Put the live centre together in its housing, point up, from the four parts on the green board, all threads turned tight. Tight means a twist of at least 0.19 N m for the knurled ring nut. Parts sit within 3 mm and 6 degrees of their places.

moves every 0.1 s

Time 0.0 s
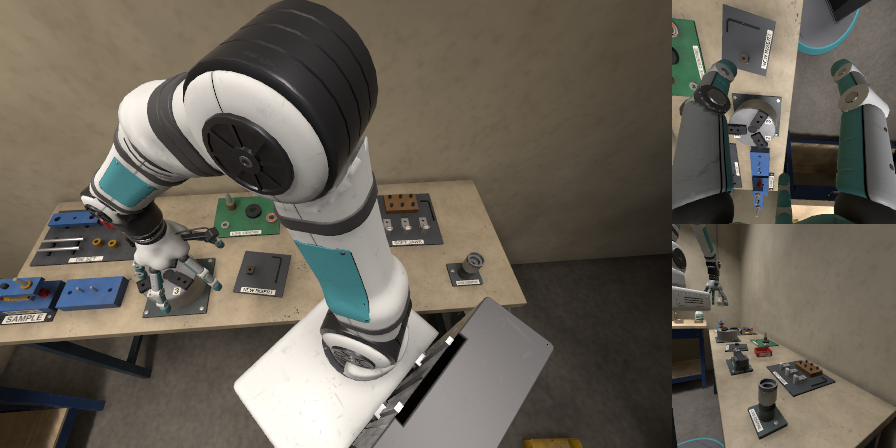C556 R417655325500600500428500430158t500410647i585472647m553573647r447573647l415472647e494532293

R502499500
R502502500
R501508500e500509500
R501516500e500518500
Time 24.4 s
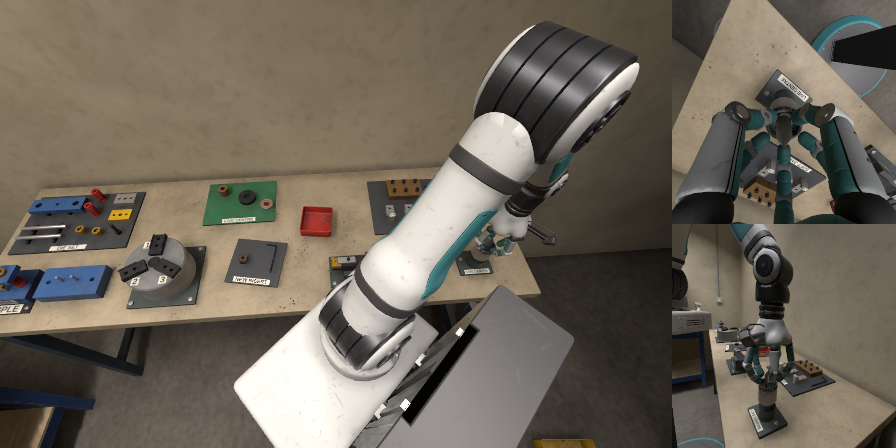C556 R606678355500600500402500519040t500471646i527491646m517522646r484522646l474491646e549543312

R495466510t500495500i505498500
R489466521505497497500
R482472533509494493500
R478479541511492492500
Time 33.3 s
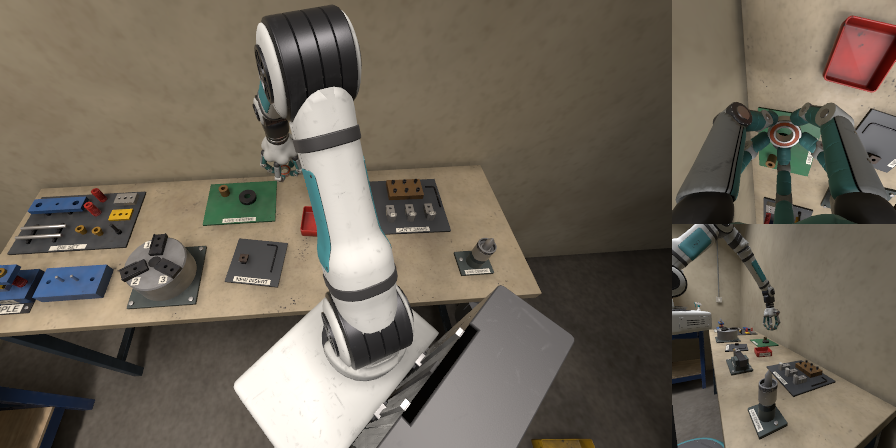C556 R465670418497598520428512432037t500475646i525492645m516522645r484522646l476492645e494546332

R548478512512508502500
R548478512513508502500
R548478511513507503500
R549480509513507503500
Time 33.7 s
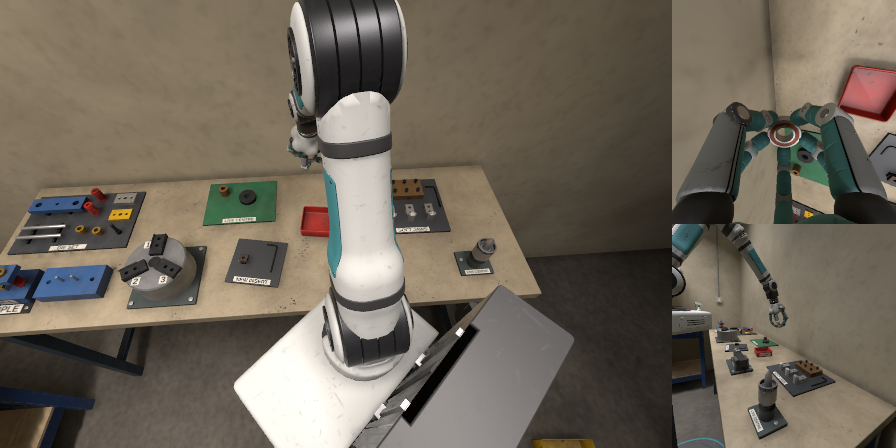C556 R486661424496592539420520443037t500475646i525492645m516522645r484522646l476492645e504539323

R550482508513507502500m494489494r508490494
R550483506513508502500
R551485504513508502500
R552487503509508501500
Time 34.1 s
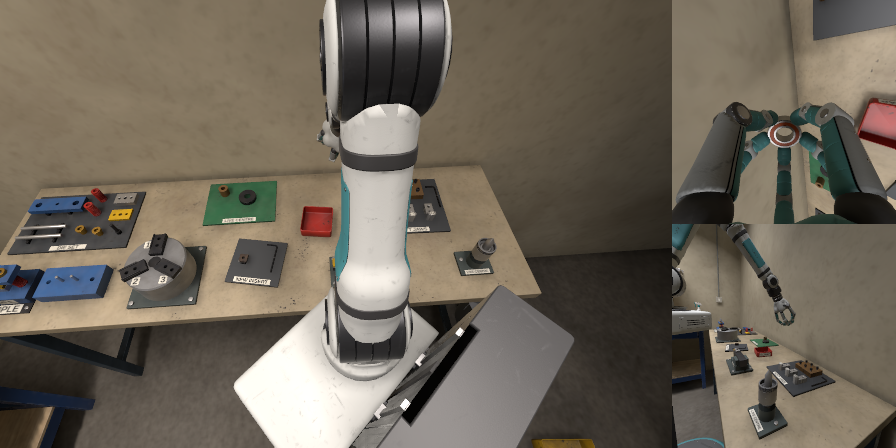C556 R508654427498583556414527458037t500475646i525492645m516522645r485522645l476492645e511535316

R553488501504508500500
R554491499501509499500
R554493497500509498500
R554495496500509498500
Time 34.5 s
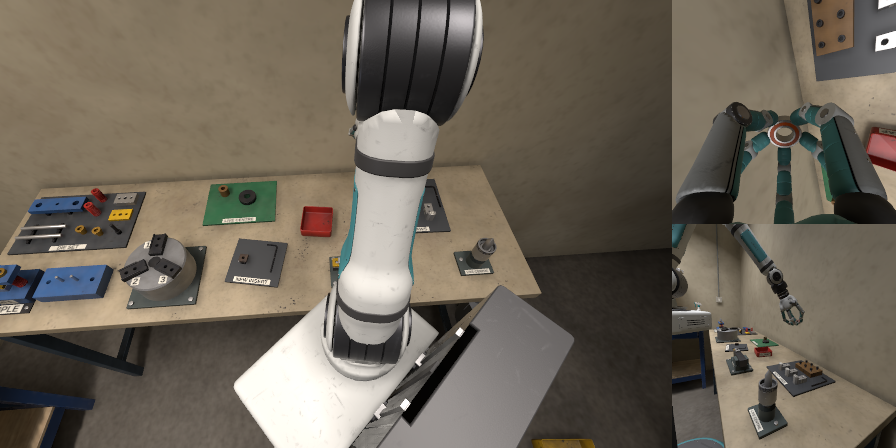C556 R531651426507582557409529470037t500475646i525492645m516522645r485522645l476492645e516534313

R553496494500509498500
R553498491500509498500
R553499488499509498500
R552501484499509498500
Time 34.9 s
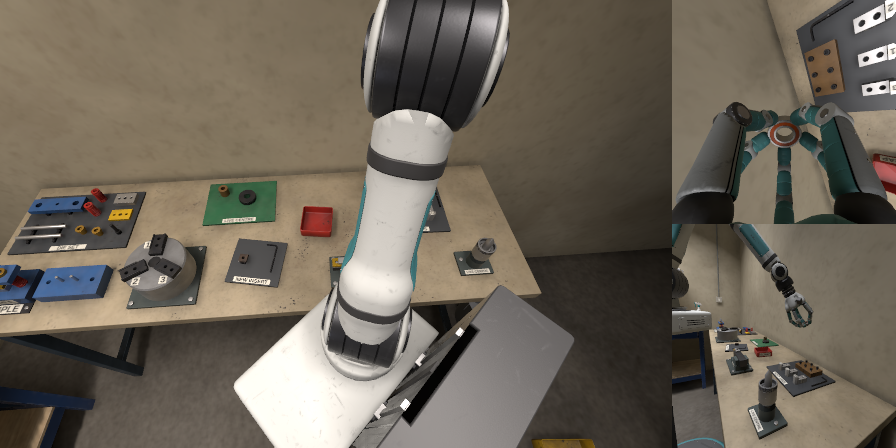C556 R554650422516582555407531482037t500475646i525492645m516522645r485522645l476492645e520534312

R550502481500509498500i489505495m493489495r506490495
R547503476499510498500
R545503472498510499500
R543504468494509502500
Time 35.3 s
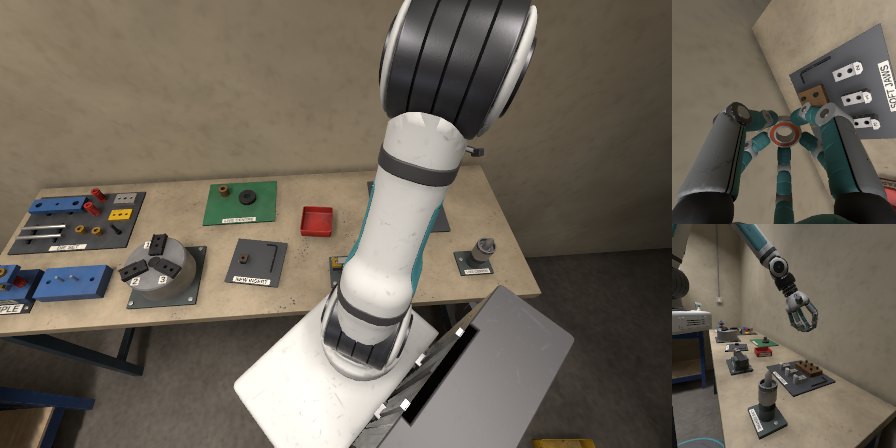C556 R575652411524583550405531494037t500475646i525492645m516522646r484522645l476492645e524534310

R540504464490509506500i489505495l511503495
R536505461488509509500
R532507458487508509500
R528507456487508508500
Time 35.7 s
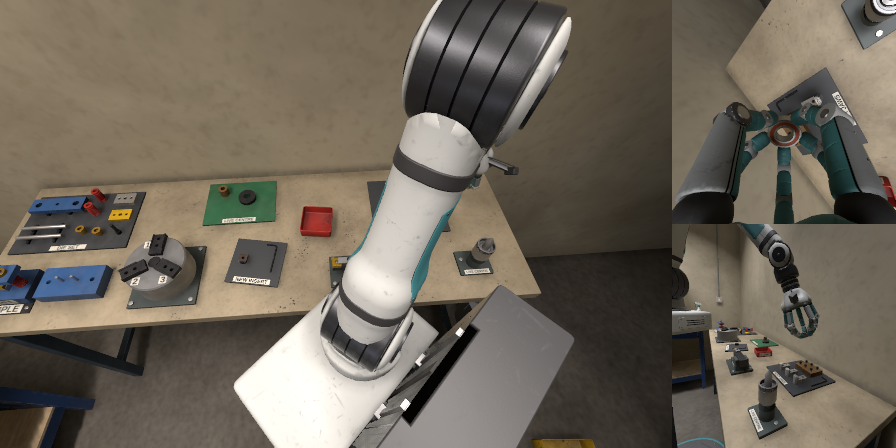C556 R590655393518593532402518502037t500475646i525492645m516522646r484522645l476492645e529535308

R524508454488508508500
R522508453488508508500
R522509453488508508500
R522509453488508507500
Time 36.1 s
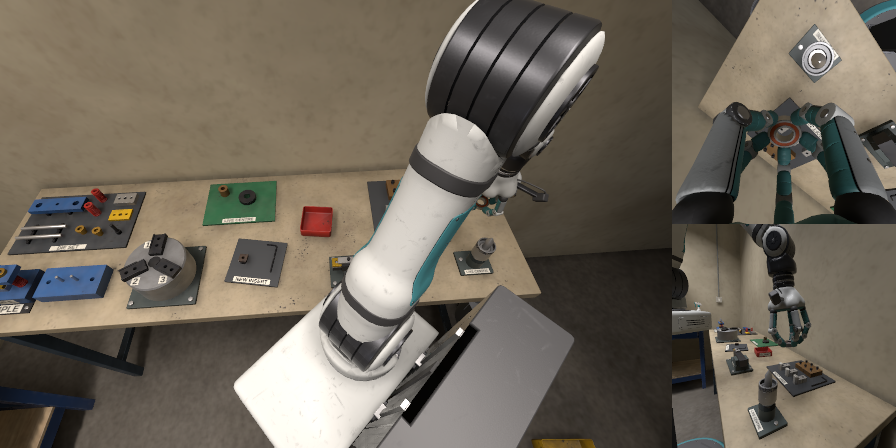C556 R599659372509599514401507512037t500475646i525492645m516522646r484522645l476492645e535536307

R521509454489507507500
R518512460490506507500
R514515469492505505500
R508516483495503503500
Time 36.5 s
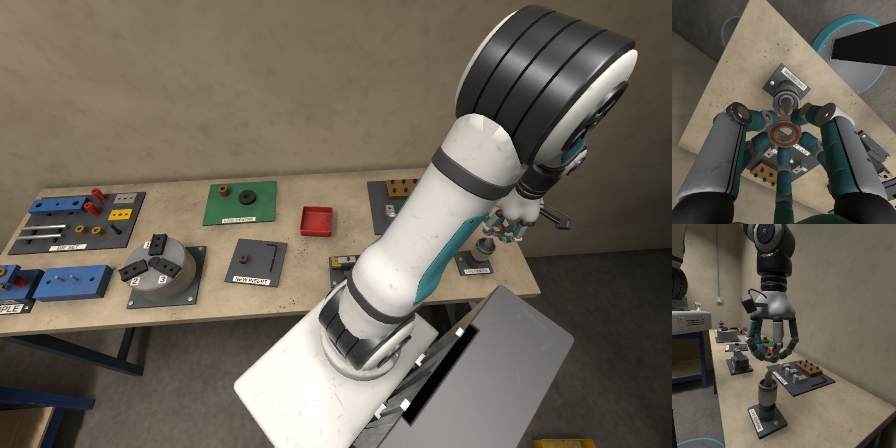C556 R606665356500600501402500520037t500475646i525492645m516522646r484522645l476492645e542538308

R502513493
R499507499
hold
hold
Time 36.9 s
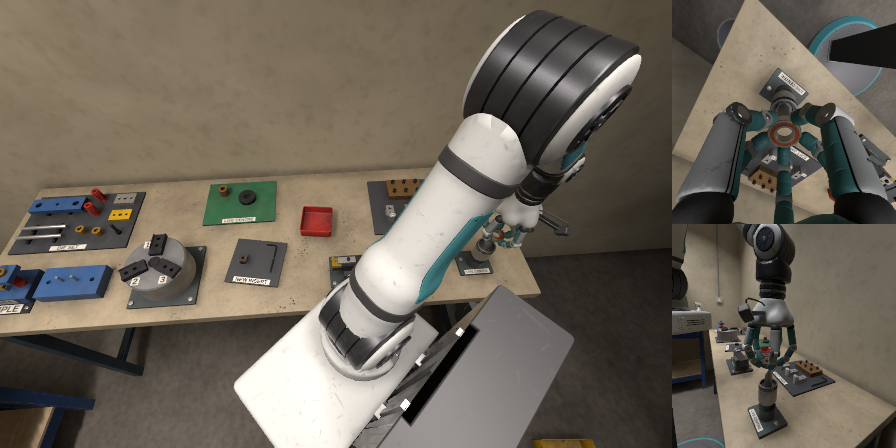C556 R607668355499600500402499520037t500475646i525492645m516522646r484522645l476492645e545540309

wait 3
R498499500
R497499500
hold
hold
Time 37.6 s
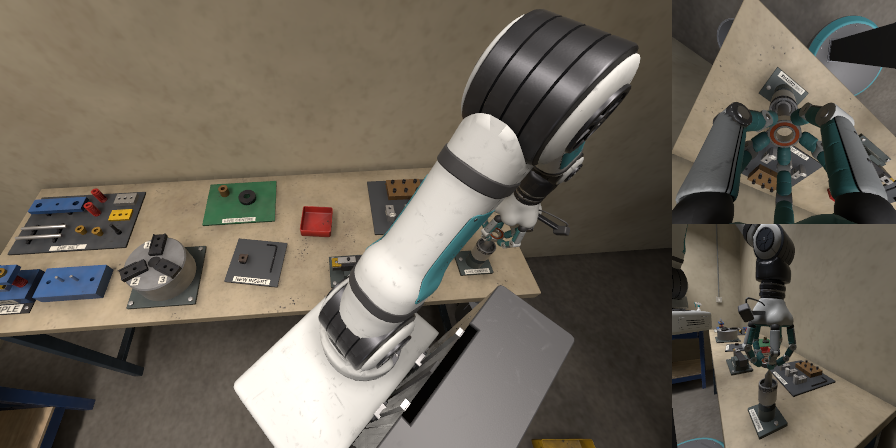C556 R606668355500600500402500520037t500475646i525492645m516522646r484522645l476492645e544539309

Rm492489494l510503496
R499500500t501513494i484507492m489485491r510486492l515505493
R499504500t501525485i469511479m480472478r519473479l530510480
R500509500t501535474i457515462m473462461r527463462l543514463
